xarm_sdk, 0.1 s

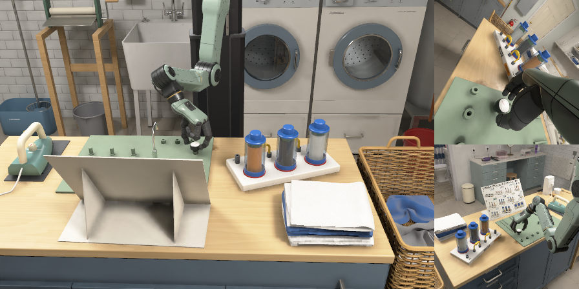R 538 -119 918, 12 -7 -99, 50 87 0, 48, tips 19 23 149, 31 90 150, 8 90 150, -13 48 80. Camera 1926 -94 1725, -86 3 -51, 5 100 -2
arm.set_servo_cartesian([538.4, -119.3, 918.0, -179.9, 7.8, 149.9])
arm.set_gripper_position(352)
arm.move_thumb(19.5, 23.1, 149.1)
arm.move_index(30.9, 90.1, 150.1)
arm.move_middle(8.4, 89.9, 149.9)
arm.move_ring(-13.4, 48.1, 79.9)

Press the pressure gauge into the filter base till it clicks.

arm.set_servo_cartesian([538.5, -119.3, 908.9, -180.0, 7.9, 149.9])
arm.set_gripper_position(285)
arm.move_thumb(19.5, 28.1, 149.0)
arm.move_index(30.9, 84.1, 150.1)
arm.move_middle(8.4, 84.9, 149.9)
arm.move_ring(-13.4, 48.1, 80.0)
